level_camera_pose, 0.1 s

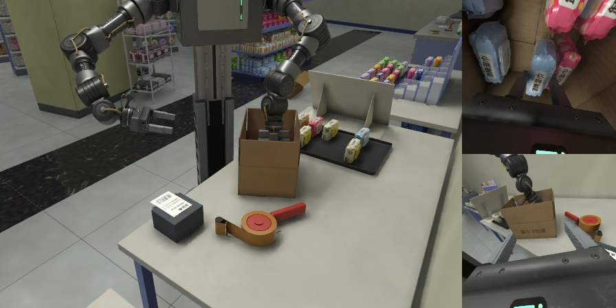R -204 447 994, 97 21 8, 8 0 -100, 99. L 157 612 1014, 1 95 -32, 99 -5 -13, 44. Base. Camera 1494, 0 49 87, 100 0 0
R449612499597521508508500400099 L539653503501595468599495487044 B500500500

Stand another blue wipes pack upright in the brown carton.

L541653503504595468599492487034
